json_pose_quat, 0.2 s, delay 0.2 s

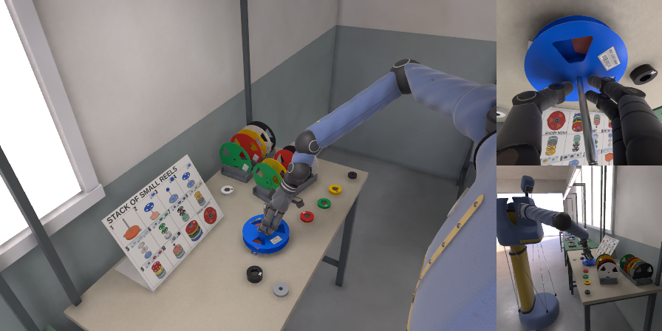R 699 -226 68, 34 33 -88, -45 88 15, 22, tips 0 -22 175, 15 24 178, -15 22 178. Base. Camera 208 611 1040, 45 -68 -58, -85 -52 -4
{"arm": {"position": [0.699, -0.226, 0.068], "rotation": [0.208, -0.212, 0.947, 0.127], "gripper": 0.022, "thumb": [0.000, -0.022, 0.175], "index": [0.015, 0.024, 0.178], "middle": [-0.015, 0.022, 0.178]}, "base": [0.000, 0.000, 0.000]}

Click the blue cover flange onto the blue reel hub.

{"arm": {"position": [0.699, -0.225, 0.073], "rotation": [0.206, -0.211, 0.947, 0.128], "gripper": 0.011, "thumb": [0.000, -0.017, 0.174], "index": [0.015, 0.018, 0.177], "middle": [-0.015, 0.017, 0.177]}}
